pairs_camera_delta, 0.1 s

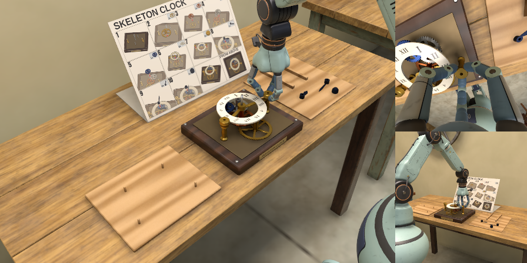R 193 -106 1108, 3 75 66, 99 9 -14, 18, tips 0 -16 146, 16 5 145, -15 11 146. Base. Camera 758, -3 -75 -66

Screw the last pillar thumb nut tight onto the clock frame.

position x=+0 y=+1 z=-1 rotation rx=+0.0 ry=+0.3 rz=+0.3 grip=-15 thumb thumb_x=+1 thumb_y=+8 thumb_z=-4 index index_x=-14 index_y=+0 index_z=-6 middle middle_x=+9 middle_y=-10 middle_z=-6 | base forward=+0 left=+0 turn_left=+0.0
